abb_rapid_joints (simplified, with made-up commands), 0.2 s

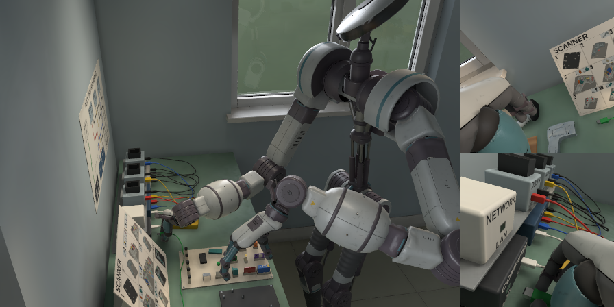R joints 26 8 -17 78 -30 -100 125, 671 -308 744, 31 -14 -94, -33 -94 3, 2, tips 24 41 133, 27 72 135, 9 56 78. L joints 42 57 -38 123 41 -81 48, 604 273 1053, 0 0 -100, -100 0 0, 119, tips 21 14 152, 30 -130 154, 6 -130 154. Torso joints 569. Base. Camera 1069 1058 1911, -40 -78 -49, -89 46 1
T_ROB_R: MoveAbsJ [25.8,8.0,-17.3,78.1,-30.2,-100.4,124.9], v10, fine, tool0;
T_ROB_R: g_MoveTo 2.4;
T_ROB_R: Set_thumb [23.9,41.4,133.0];
T_ROB_R: Set_index [26.9,72.4,135.4];
T_ROB_R: Set_middle [8.9,56.0,78.4];
T_ROB_L: MoveAbsJ [41.9,57.0,-37.9,122.9,40.6,-80.9,48.2], v10, fine, tool0;
T_ROB_L: g_MoveTo 119.0;
T_ROB_L: Set_thumb [21.4,13.5,151.9];
T_ROB_L: Set_index [29.9,-129.6,153.6];
T_ROB_L: Set_middle [5.8,-130.1,154.5];
Set_torso [568.8];
Set_base [0.0,0.0,0.0];

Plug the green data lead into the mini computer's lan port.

T_ROB_R: MoveAbsJ [25.1,9.1,-18.0,79.3,-29.4,-98.1,122.6], v30, fine, tool0;
T_ROB_R: g_MoveTo 0.0;
T_ROB_R: Set_thumb [27.0,58.3,125.5];
T_ROB_R: Set_index [30.9,55.5,125.8];
T_ROB_R: Set_middle [8.9,56.1,78.4];
T_ROB_L: Set_thumb [21.3,13.5,151.9];
